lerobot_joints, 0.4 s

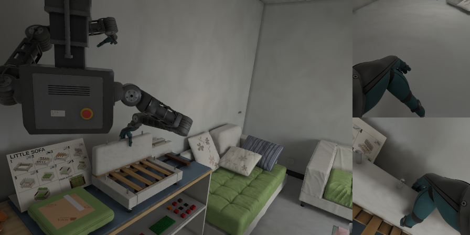R joints -3 62 -20 119 56 -49 1, 435 -278 278, -2 2 -100, 83 56 -1, 76, tips 15 1 124, 22 93 126, 4 92 125, -12 93 122. L joints 133 -8 -84 68 57 -89 20, 529 -138 911, 67 51 -54, -71 65 -27, 96, tips 15 12 123, 21 -106 124, 4 -106 125, -13 -107 122. Torso joints 585. Base. Camera -1055 -117 864, 92 -31 -25, -30 -95 9
{"right_j1.pos": -3.1, "right_j2.pos": 62.4, "right_j3.pos": -19.5, "right_j4.pos": 119.5, "right_j5.pos": 55.8, "right_j6.pos": -49.2, "right_j7.pos": 1.4, "right_grip.pos": 80, "right_thumb_x.pos": 14.9, "right_thumb_y.pos": 0.9, "right_thumb_z.pos": 124.3, "right_index_x.pos": 21.6, "right_index_y.pos": 92.7, "right_index_z.pos": 125.6, "right_middle_x.pos": 4.4, "right_middle_y.pos": 91.8, "right_middle_z.pos": 125.5, "right_ring_x.pos": -12.5, "right_ring_y.pos": 93.0, "right_ring_z.pos": 121.7, "left_j1.pos": 133.3, "left_j2.pos": -8.4, "left_j3.pos": -83.7, "left_j4.pos": 67.7, "left_j5.pos": 57.4, "left_j6.pos": -88.8, "left_j7.pos": 19.5, "left_grip.pos": 100, "left_thumb_x.pos": 15.1, "left_thumb_y.pos": 12.0, "left_thumb_z.pos": 123.1, "left_index_x.pos": 21.1, "left_index_y.pos": -105.7, "left_index_z.pos": 124.2, "left_middle_x.pos": 4.0, "left_middle_y.pos": -106.2, "left_middle_z.pos": 125.3, "left_ring_x.pos": -12.5, "left_ring_y.pos": -106.9, "left_ring_z.pos": 121.5, "t1.pos": 584.6, "forward.pos": 0.0, "left.pos": 0.0, "turn_left.pos": 0.0}

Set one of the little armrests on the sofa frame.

{"right_j1.pos": -0.8, "right_j2.pos": 66.3, "right_j3.pos": -16.0, "right_j4.pos": 124.0, "right_j5.pos": 60.4, "right_j6.pos": -53.7, "right_j7.pos": 4.1, "right_grip.pos": 79, "right_thumb_x.pos": 15.0, "right_thumb_y.pos": 1.1, "right_thumb_z.pos": 124.3, "right_index_x.pos": 21.5, "right_index_y.pos": 92.6, "right_index_z.pos": 125.7, "right_middle_x.pos": 4.5, "right_middle_y.pos": 91.9, "right_middle_z.pos": 124.8, "right_ring_x.pos": -12.4, "right_ring_y.pos": 93.3, "right_ring_z.pos": 122.0, "left_j1.pos": 133.3, "left_j2.pos": -8.4, "left_j3.pos": -83.7, "left_j4.pos": 67.7, "left_j5.pos": 57.3, "left_j6.pos": -88.8, "left_j7.pos": 19.5, "left_grip.pos": 100, "left_thumb_x.pos": 15.0, "left_thumb_y.pos": 12.0, "left_thumb_z.pos": 123.1, "left_index_x.pos": 21.1, "left_index_y.pos": -105.7, "left_index_z.pos": 124.2, "left_middle_x.pos": 4.0, "left_middle_y.pos": -106.2, "left_middle_z.pos": 125.3, "left_ring_x.pos": -12.6, "left_ring_y.pos": -106.9, "left_ring_z.pos": 121.5, "t1.pos": 584.6, "forward.pos": 0.1, "left.pos": -0.1, "turn_left.pos": 0.0}
